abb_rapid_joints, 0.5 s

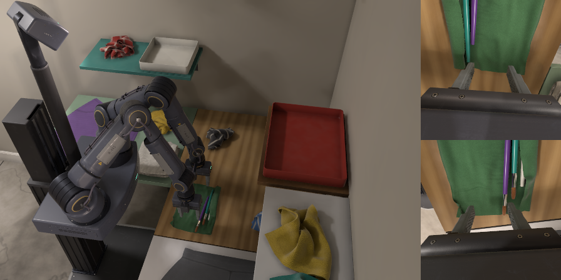R joints -54 73 -41 105 -130 -27 80, 417 -22 809, 5 0 -100, 100 -6 5, 61. L joints -31 61 -36 112 -142 -18 60, 426 156 809, 5 0 -100, -100 6 -5, 61. Torso joints 568. Base. Camera 681 -927 2154, -13 70 -70, 99 16 -2
T_ROB_R: MoveAbsJ [-54.1,72.9,-40.9,104.9,-129.6,-27.4,80.0], vmax, fine, tool0;
T_ROB_R: g_MoveTo 60.7;
T_ROB_L: MoveAbsJ [-31.1,60.8,-36.0,111.6,-141.9,-17.5,60.4], vmax, fine, tool0;
T_ROB_L: g_MoveTo 60.7;
Set_torso [567.8];
Set_base [0.0,0.0,0.0];

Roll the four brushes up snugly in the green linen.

T_ROB_R: MoveAbsJ [-50.2,75.0,-46.0,94.3,-133.5,-35.3,81.7], vmax, fine, tool0;
T_ROB_R: g_MoveTo 69.7;
T_ROB_L: MoveAbsJ [-29.9,63.0,-40.0,99.9,-146.0,-26.8,64.2], vmax, fine, tool0;
T_ROB_L: g_MoveTo 69.7;
Set_base [-0.1,0.0,0.0];
